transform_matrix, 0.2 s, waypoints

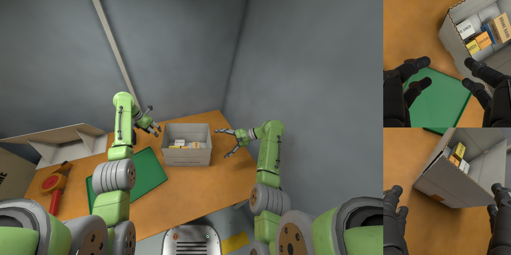R 530 -177 211, 16 73 -66, 76 34 56, 126, tips 19 -74 147, 18 74 147, -18 74 147, -18 -74 147. L 598 220 235, 15 -28 -95, -53 -83 16, 50, tips 18 33 147, 18 -33 147, -18 -33 147, -18 33 147. Base. Head 0 48. Camera 112 -1 808, 67 0 -74, 0 -100 0
right matrix: -0.635 0.756 0.160 0.530 0.588 0.339 0.734 -0.177 0.501 0.560 -0.660 0.211; gripper: 0.126; thumb: 0.019 -0.074 0.147; index: 0.018 0.074 0.147; middle: -0.018 0.074 0.147; ring: -0.018 -0.074 0.147
left matrix: 0.835 -0.529 0.151 0.598 -0.478 -0.834 -0.276 0.220 0.272 0.158 -0.949 0.235; gripper: 0.050; thumb: 0.018 0.033 0.147; index: 0.018 -0.033 0.147; middle: -0.018 -0.033 0.147; ring: -0.018 0.033 0.147
base: 0.000 0.000 0.000
head: -0.002 0.837

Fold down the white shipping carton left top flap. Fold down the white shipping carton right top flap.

right matrix: -0.873 0.482 0.068 0.541 0.353 0.531 0.771 -0.141 0.335 0.697 -0.634 0.238
left matrix: 0.946 -0.314 0.084 0.597 -0.229 -0.827 -0.514 0.233 0.231 0.467 -0.854 0.200; thumb: 0.018 0.032 0.147
base: 0.000 0.001 0.000
head: -0.019 0.825
